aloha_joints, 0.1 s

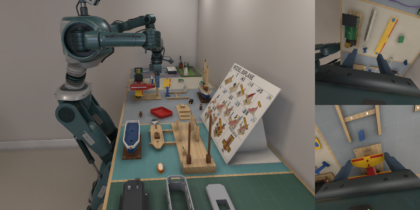R joints 90 2 -105 88 90 -75 86, 400 66 89, 0 0 -100, -1 -100 0, 93. L joints 84 76 -71 116 94 -102 129, 379 352 235, 0 0 -100, 100 -2 0, 58. Torso joints 384. Base. Camera 309 -1436 500, 6 94 -34, 100 -7 -2
[1.464, 1.329, -1.237, 2.028, 1.645, -1.788, 2.257, 0.53, 1.563, 0.039, -1.825, 1.536, 1.576, -1.314, 1.506, 0.84, 0.384, 0.000, 0.000, 0.000]

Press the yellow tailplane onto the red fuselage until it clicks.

[1.466, 1.329, -1.235, 2.028, 1.647, -1.791, 2.259, 0.53, 1.564, 0.044, -1.823, 1.542, 1.575, -1.315, 1.507, 0.96, 0.384, 0.000, 0.000, 0.000]
